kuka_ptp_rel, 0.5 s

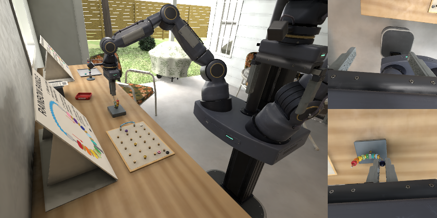R joints 26 35 12 75 -29 67 -6, 522 -409 102, 0 0 -100, 0 -100 0, 12. L joints -25 -4 -11 100 -20 90 15, 341 243 306, 0 0 -100, 0 -100 0, 110. Torso joints 527. Base. Camera 765 431 466, -49 -74 -47, -85 53 5

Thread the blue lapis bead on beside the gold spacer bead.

R: PTP_REL {A1 -0.17, A2 -0.34, A3 0.05, A4 -0.28, A5 0.15, A6 0.65, A7 -0.09}
R: GRIP(26.9)
